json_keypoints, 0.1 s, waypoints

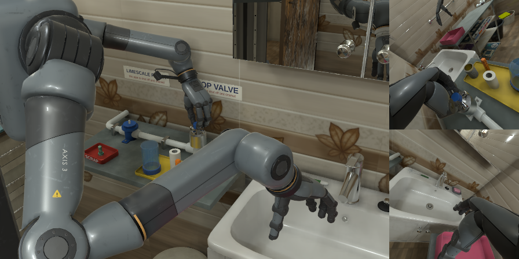R 390 -424 216, 0 1 -100, 100 0 0, 96, tips 17 -13 122, 29 106 123, 6 107 125, -18 107 121. L 569 184 126, 1 0 -100, -3 100 0, 18, tips 17 -28 123, 25 -64 124, 6 -62 124, -14 -43 56. Base. Camera -158 -917 819, 48 74 -48, 82 -57 -5
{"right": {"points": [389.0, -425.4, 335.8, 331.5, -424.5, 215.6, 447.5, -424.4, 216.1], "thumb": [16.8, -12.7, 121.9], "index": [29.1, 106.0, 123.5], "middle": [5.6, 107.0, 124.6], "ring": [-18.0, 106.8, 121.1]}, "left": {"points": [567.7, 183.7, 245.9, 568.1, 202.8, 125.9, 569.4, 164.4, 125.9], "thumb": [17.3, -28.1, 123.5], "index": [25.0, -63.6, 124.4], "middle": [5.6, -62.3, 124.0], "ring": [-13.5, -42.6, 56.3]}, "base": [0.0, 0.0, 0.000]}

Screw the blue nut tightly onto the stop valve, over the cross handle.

{"right": {"points": [389.3, -424.8, 335.8, 331.3, -424.8, 215.8, 447.3, -424.8, 215.7]}, "left": {"points": [568.9, 181.7, 246.8, 562.9, 203.2, 127.0, 576.4, 162.9, 126.6], "thumb": [17.3, -27.2, 123.4], "index": [25.1, -66.8, 124.5], "middle": [5.6, -64.8, 123.9], "ring": [-13.2, -41.0, 57.8]}, "base": [0.0, 0.0, -0.001]}
